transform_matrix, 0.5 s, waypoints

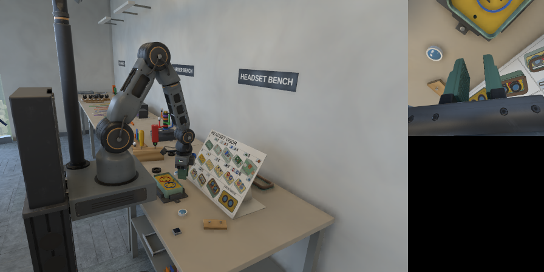R 345 10 126, 0 1 -100, 65 76 0, 23. Base. Camera -99 -869 610, 50 81 -29, 86 -51 5
matrix: -0.758 0.652 -0.004 0.345 0.652 0.758 0.008 0.010 0.009 0.003 -1.000 0.126; gripper: 0.023
base: 0.000 0.000 0.000

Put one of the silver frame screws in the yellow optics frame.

matrix: 0.010 1.000 -0.003 0.356 1.000 -0.010 0.005 -0.123 0.005 -0.003 -1.000 0.115
